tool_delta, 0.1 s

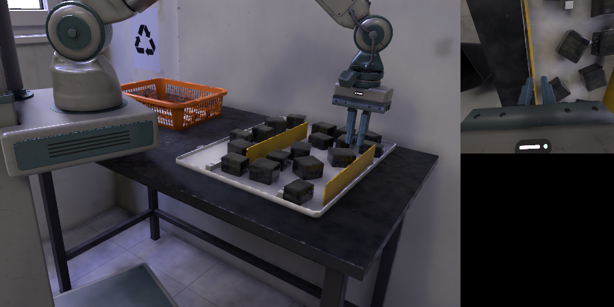R 285 275 770, 0 100 0, -79 0 61, 14. Base. Camera 379, 1 38 92, 100 -3 0

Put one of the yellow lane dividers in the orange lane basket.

R507495512500500501500 B500500500
